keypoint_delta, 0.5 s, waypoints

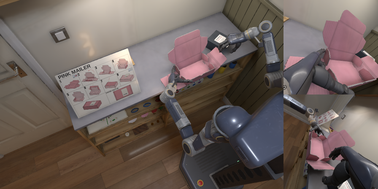R 490 989 832, -25 97 0, -97 -25 1, 63, tips 15 8 125, 24 85 125, 7 86 125, -10 40 66, -21 39 60. L 226 1091 711, 82 43 38, 45 -7 -89, 96, tips 46 24 115, 22 -139 102, 5 -40 64, -9 -37 59, -19 -38 53. Base. Camera 1961, -4 88 47, 100 4 0

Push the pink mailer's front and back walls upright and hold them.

R386513460539494477544522532t500501499i500500500m500500500r500500500l500500499 L502509500495496509508496488t497497502i504503503m500500500r500500499l501500501 B500500500
